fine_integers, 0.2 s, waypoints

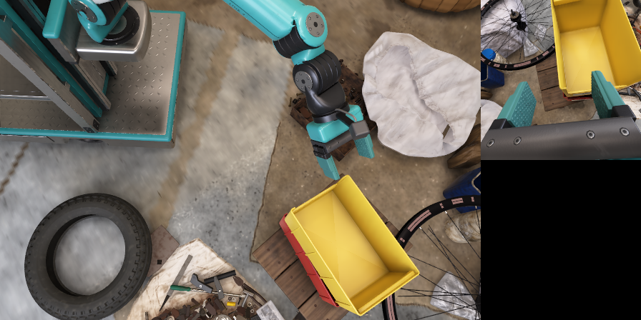R 791 -477 596, 45 -69 -57, -83 -56 3, 76. Camera 579 -689 1229, 0 31 -95, 100 5 1
79088,-47740,59562,21614,-11292,11131,7600

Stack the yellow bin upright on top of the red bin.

76443,-44986,61244,21706,-11334,10982,9203
